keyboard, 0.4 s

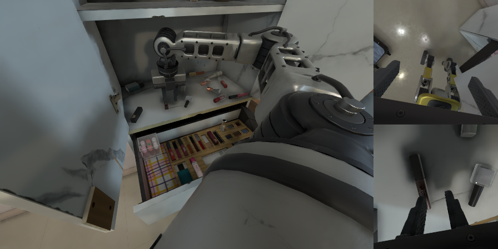R -67 304 456, -4 99 17, 97 0 23, 30. L -371 44 13, 1 100 1, 57 -2 82, 110. Base. Head -50 45. Camera 1314, 0 71 71, 100 0 0

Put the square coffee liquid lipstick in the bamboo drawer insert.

R> a19 f4 w10 e1
